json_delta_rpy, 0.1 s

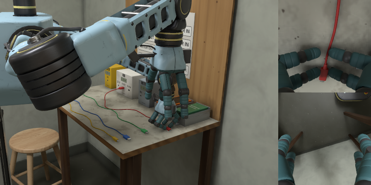R 352 -353 283, 0 0 -100, 0 100 0, 112, tips 19 -66 131, 19 66 131, -19 66 131, -19 -66 131. L 539 87 -9, -1 4 -100, 94 33 0, 10, tips 19 13 108, 19 -13 108, -19 -14 107, -19 14 107. Base. Camera 102 -947 520, 29 90 -32, 96 -29 2

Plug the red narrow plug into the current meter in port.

{"left": {"grip": 0.03, "index": {"index_x": 0.0, "index_y": 1.5, "index_z": 0.7}}}
